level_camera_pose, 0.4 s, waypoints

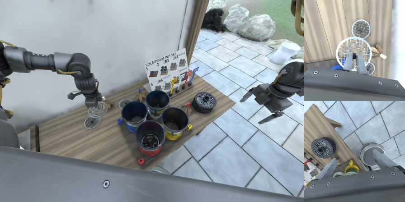R 465 435 274, 0 100 0, 20 0 -98, 110. L -330 552 367, -16 99 -3, -19 -1 98, 13. Base. Camera 752, 0 80 60, 100 0 0
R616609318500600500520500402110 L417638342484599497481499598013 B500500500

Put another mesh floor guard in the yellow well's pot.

L454630337484599500497500600000
